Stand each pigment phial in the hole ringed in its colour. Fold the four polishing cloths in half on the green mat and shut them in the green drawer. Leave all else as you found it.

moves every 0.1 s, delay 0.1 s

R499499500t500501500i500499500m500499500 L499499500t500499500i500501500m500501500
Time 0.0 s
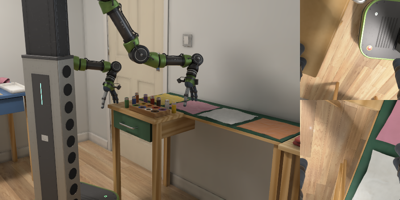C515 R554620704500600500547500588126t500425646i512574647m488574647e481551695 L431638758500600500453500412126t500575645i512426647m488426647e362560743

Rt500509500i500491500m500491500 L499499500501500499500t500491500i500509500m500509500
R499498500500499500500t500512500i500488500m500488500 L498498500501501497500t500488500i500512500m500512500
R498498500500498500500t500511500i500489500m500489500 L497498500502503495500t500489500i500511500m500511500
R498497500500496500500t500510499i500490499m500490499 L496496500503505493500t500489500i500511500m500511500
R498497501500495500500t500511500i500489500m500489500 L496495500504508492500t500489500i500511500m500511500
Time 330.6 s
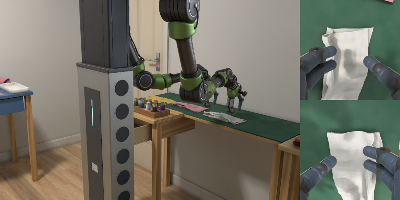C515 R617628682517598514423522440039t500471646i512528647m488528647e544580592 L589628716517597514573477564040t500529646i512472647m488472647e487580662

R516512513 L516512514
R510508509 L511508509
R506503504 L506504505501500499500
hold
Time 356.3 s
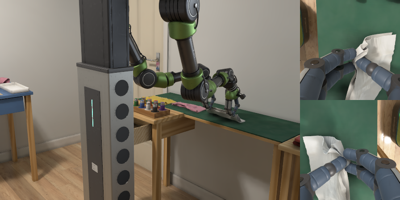C515 R609631677502600502421503438000t500486642i512499644m488498644e545579594 L583631712502600501575498566000t500517643i512501644m488502645e490579663

R504473504502500498500 L502474502501500498500
R504473503 L502473502501500498500
R504473503502500498500 L502473501502500498500
R504473503 L502473501
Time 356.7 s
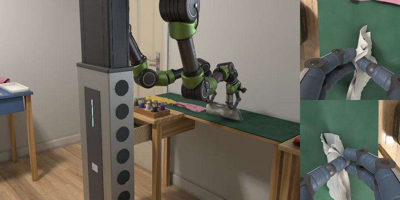C515 R611622679504600504422506438000t500487642i512499644m488498644e546579595 L584622713504600503575495566000t500517643i512501644m488502645e490579664

R504474503501500498500 L502474501502500498500
R504475503501500498500 L502475501
R504478503 L502478501
R503482502 L501483501501500499500
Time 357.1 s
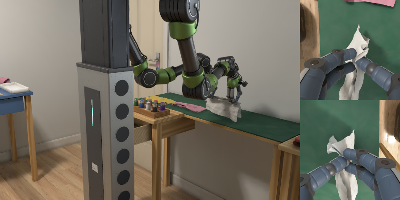C515 R612614680506600505422508438000t500487642i512499644m488498644e547578596 L585614713506600505575492565000t500517643i512501644m488502645e491578664

R502487502501500499500 L501487501
hold
hold
hold
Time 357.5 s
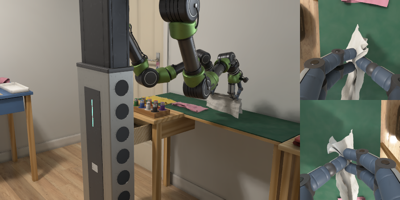C515 R613610681507600506422509438000t500487642i512499644m488498644e548577597 L586610714507600506575491565000t500517643i512501644m488502645e492578664

R499499499
hold
hold
hold
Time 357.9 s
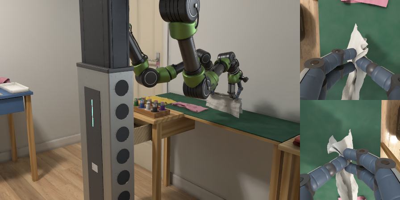C515 R613609681507600506422510438000t500487642i512499644m488498644e548577597 L586610714507600506575491565000t500517643i512501644m488502645e492577664

hold
hold
R497499497 L497499497
R493498494 L493498494
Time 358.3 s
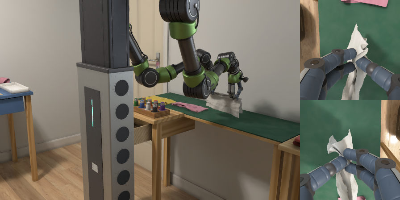C515 R613609681507600506422510438000t500487642i512499644m488498644e548577597 L586610714507600506575491565000t500517643i512501644m488502645e492577664

R487497489 L487496489
R481495484 L481495484501500499500
R474493479501501499500 L474493479
R468492474 L468492474501500499500
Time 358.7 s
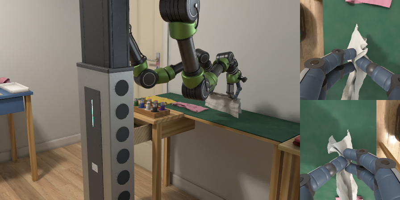C515 R610609678507600506422510438000t500487642i512499644m488498644e546579595 L583609711507600506575491565000t500517643i512501644m488502645e490579663

R464491471501500499500 L464491471501500499500
R463491470501500499500 L462492469501500499500
R462491469 L462491469
R462491468500500499500 L462491468501500499500
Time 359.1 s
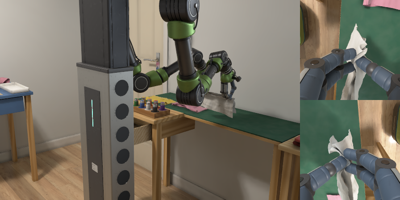C515 R600606670509599507422512439000t500487642i512499644m488498644e539583586 L573606703508599507575489565000t500517643i512501644m488502645e479583657

R461491468500500499500 L462491469501500499500
R462491468501500499500 L462491469501500499500
R462491468501500499500 L462491469
R462491468501500499500 L461491469501500499500
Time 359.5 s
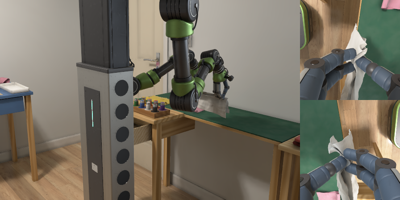C515 R588604660510599508422513439000t500487642i512499644m488498644e531586576 L561604693510599509575487565000t500517643i512501644m488502645e468586652

R461491468 L461491468
R462491469500500499500 L461491468501500499500
R461492469500500499500 L462491468500500499500
R462492469501500499500 L462491469500500499500
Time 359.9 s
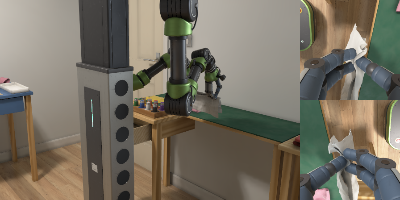C515 R576601650511599509422515439000t500487642i512499644m488498644e525588564 L549601683511599510575485565000t500517643i512501644m488502645e455588647

R462492469 L463491469501500498500
R464491469501500499500 L463491470
R467492472 L467492473
R472493476 L471493477
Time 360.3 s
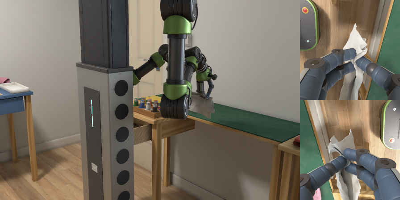C515 R565598641513599510422517439000t500487642i512499644m488498644e520587552 L537598674513599511574483565000t500517643i512501644m488502645e442587645

R479495482 L479495483
R485497488500500500500 L485497488500500500500
R491498493
L495499497
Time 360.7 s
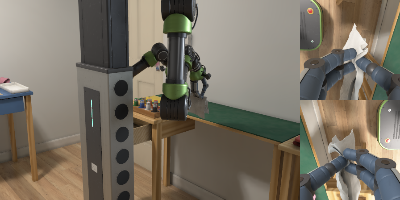C515 R557597634514598511422517439000t500487642i512499644m488498644e520586544 L530596667513598511574483565000t500517643i512501644m488502645e434586646

hold
hold
hold
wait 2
B500502500
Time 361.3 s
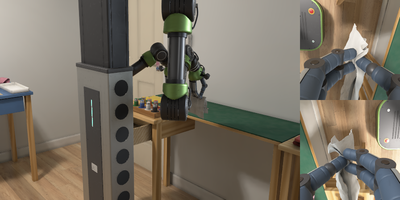C515 R556596633513598511422517439000t500487642i512499644m488498644e520586542 L529596667513598511574483565000t500517643i512501644m488502645e432585646

B499507500
B497516500
B495525500
B493534500
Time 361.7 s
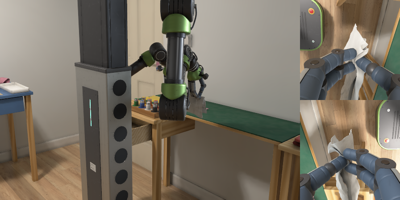C515 R554597635513599511422517439000t500487642i512499644m488498644e517586544 L526596669513599511574483565000t500517643i512501644m488502645e430585648

B492542500
B490550500
B489556499
B488561499
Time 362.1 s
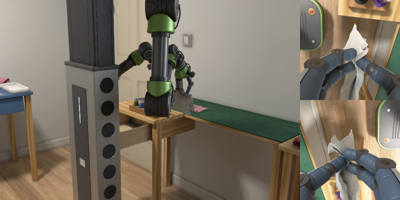C515 R538596648513599511422517439000t500487642i512499644m488498644e504586556 L511596681513598511574483565000t500517643i512501644m488502645e417585659

B488565500
B487568500
B486570500
B486571500
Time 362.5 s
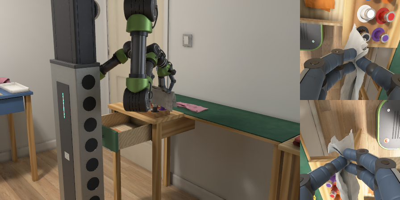C515 R517596666513599511422517440000t500487642i512499644m488498644e483586573 L490596699513598511574483565000t500517643i512501644m488502645e396585677

B486570500
B487569499
B487566499
B488562500
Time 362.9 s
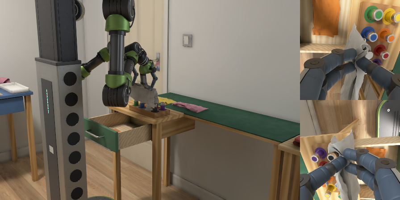C515 R493596685514598511422517440000t500487642i512499644m488498644e460586592 L466596719513598511574483564000t500517643i512501644m488502645e373585696

B489556500
B491551500
B492544500
B493536500
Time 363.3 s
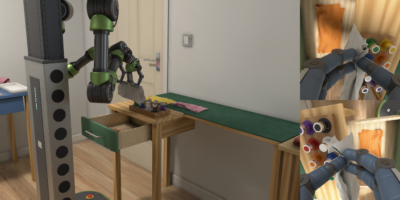C515 R475596700514598511422517440000t500487642i512499644m488498644e441586608 L448596734514598511574483564000t500517643i512501644m488502645e354585712

B494527500
B496519500
B498510500
hold
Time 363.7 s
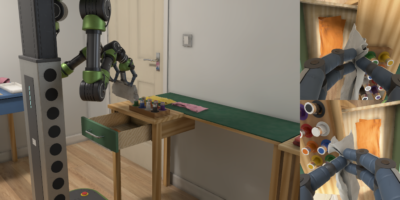C515 R467596707514598511422517440000t500487642i512499644m488498644e431586616 L440596741514598511574483564000t500517643i512501644m488502645e344585720

hold
hold
hold
hold
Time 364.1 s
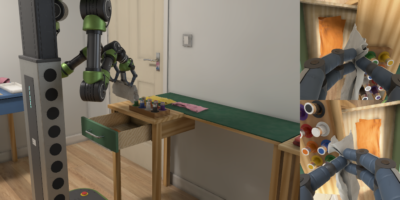C515 R468596707513599511422517440000t500487642i512499644m488498644e430586616 L440596740513598511575483564000t500517643i512501644m488502645e344585720

hold
hold
hold
hold
